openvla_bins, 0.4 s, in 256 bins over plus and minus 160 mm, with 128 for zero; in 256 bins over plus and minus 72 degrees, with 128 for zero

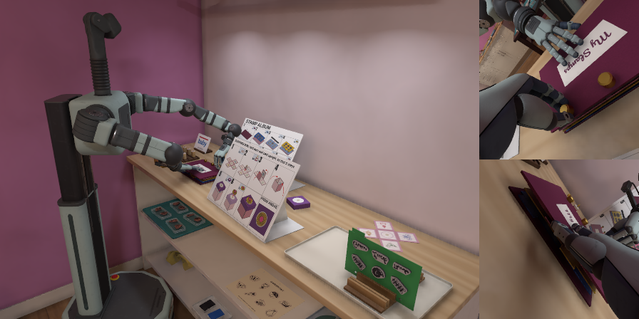R -264 103 1740, 13 87 47, 64 -43 63, 41, tips 58 74 73, 29 123 78, 5 132 81, -20 125 78. L -100 36 1788, 0 94 34, 68 -25 69, 10, tips 11 -30 105, 17 -54 107, 4 -51 106, -8 -34 56. Base. Camera 690, 0 -94 -34

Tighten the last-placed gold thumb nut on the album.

128 128 128 128 128 128 84 128 128 128 128 128 128 128 127 129 128 128 128 128 128 128 127 162 141 0 129 125 127 128 128 128 128 128 128 128 128 128 128 128 128
